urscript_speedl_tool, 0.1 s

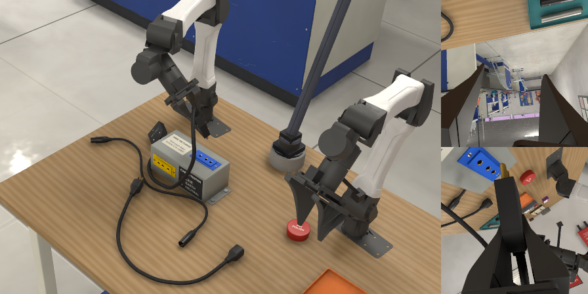R 4 1038 1384, 61 64 -46, 78 -39 50, 18. L 257 1028 1009, -50 70 -50, 47 -26 -84, 69. Camera 1234, 4 63 78, 100 -6 0

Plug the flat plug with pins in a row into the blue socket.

speedl(in_tool([0.013, 0.003, -0.032, 0.13, 0.02, -0.74]), a=5) # right
rq_move(227) # right
speedl(in_tool([0.017, 0.013, -0.003, 0.11, 0.12, -0.51]), a=5) # left
rq_move(20) # left
